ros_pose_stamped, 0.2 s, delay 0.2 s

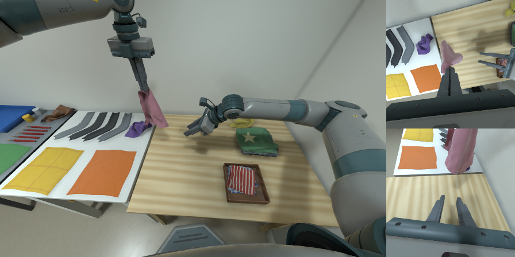R 564 -35 189, 31 59 -74, 90 -43 4, 36. L 629 132 396, -1 0 -100, -25 -97 0, 2. Base. Camera 136 -9 660, 68 -8 -73, -11 -99 0
right_pose: {position: {x: 0.5644, y: -0.0347, z: 0.1895}, orientation: {x: -0.785, y: -0.504, z: -0.313, w: 0.177}}
right_gripper: {position: 0.0356}
left_pose: {position: {x: 0.6292, y: 0.1322, z: 0.3956}, orientation: {x: 0.992, y: -0.125, z: -0.004, w: 0.001}}
left_gripper: {position: 0.0017}
base: {forward: 0.0000, left: 0.0000, turn_left: 0.000}

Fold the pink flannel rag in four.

right_pose: {position: {x: 0.5622, y: -0.0233, z: 0.1917}, orientation: {x: -0.794, y: -0.473, z: -0.337, w: 0.179}}
left_pose: {position: {x: 0.6361, y: 0.1304, z: 0.3965}, orientation: {x: 0.999, y: 0.051, z: -0.001, w: 0.002}}
left_gripper: {position: 0.0028}
base: {forward: -0.0002, left: 0.0001, turn_left: 0.001}
